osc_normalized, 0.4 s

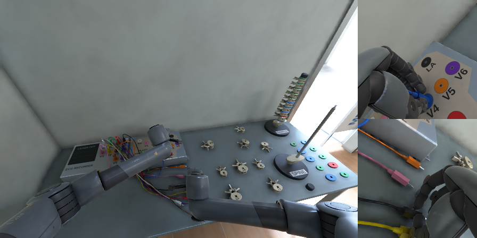R 499 -44 6, 0 0 -100, 100 -8 0, 1, tips 17 34 104, 25 58 108, 6 44 70, -13 41 63. L 686 92 83, 11 6 -99, -99 0 -11, 7, tips 17 -36 122, 24 -58 124, 6 -62 125, -14 -43 56. Base. Camera 136 3 668, 80 2 -61, 3 -100 0

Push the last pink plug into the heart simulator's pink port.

[0.028, 0.032, 0.164, -0.003, 0.000, -0.148, 0.84, 0.003, -0.021, 0.001, 0.001, 0.011, 0.001, 0.000, 0.000, 0.000, 0.000, 0.000, 0.000, -0.077, 0.025, 0.278, -0.013, 0.000, 0.001, 0.53, 0.000, 0.044, 0.008, 0.008, -0.066, 0.009, 0.000, -0.037, 0.003, -0.001, 0.014, 0.045, 0.000, 0.000, 0.000]
